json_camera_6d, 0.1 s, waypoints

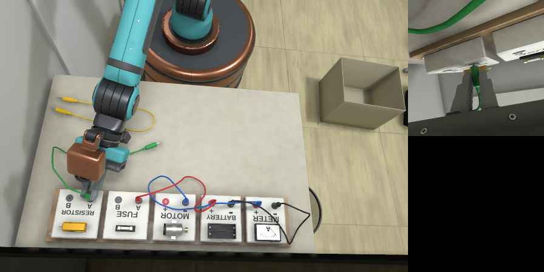R -260 130 698, -31 95 11, 95 31 0, 11. Camera 789, 12 -36 -92
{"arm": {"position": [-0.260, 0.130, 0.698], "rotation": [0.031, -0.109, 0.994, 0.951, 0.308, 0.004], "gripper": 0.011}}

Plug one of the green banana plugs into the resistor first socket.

{"arm": {"position": [-0.261, 0.135, 0.709], "rotation": [0.034, -0.120, 0.992, 0.951, 0.308, 0.004], "gripper": 0.001}}
